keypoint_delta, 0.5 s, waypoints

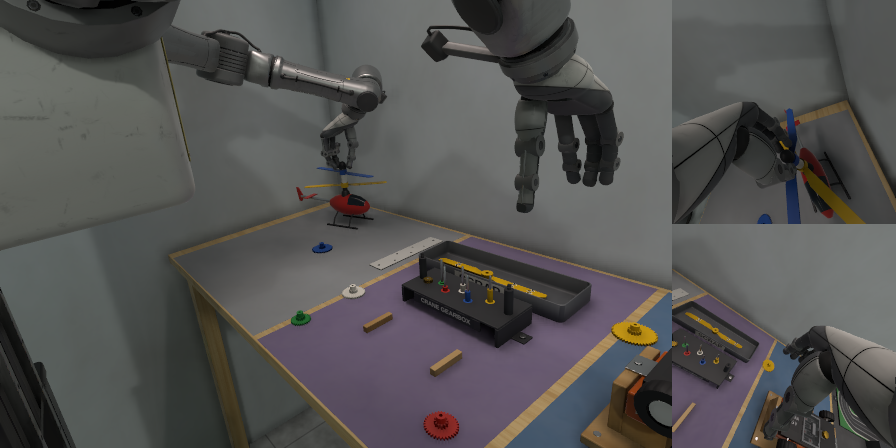R 227 151 464, 0 100 0, 83 0 56, 104, tips 9 -10 133, 25 112 135, 7 113 135, -11 113 131. L -11 248 1171, 1 100 0, 84 0 -54, 25, tips 15 -30 134, 25 -72 135, 7 -71 135, -11 -44 71. Base. Camera 424, -4 34 94, 99 12 0

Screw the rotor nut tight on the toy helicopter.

R500499500499501499499501499 L500499500495500504501499495t500500500i500501500m500500500r500500500 B500500500
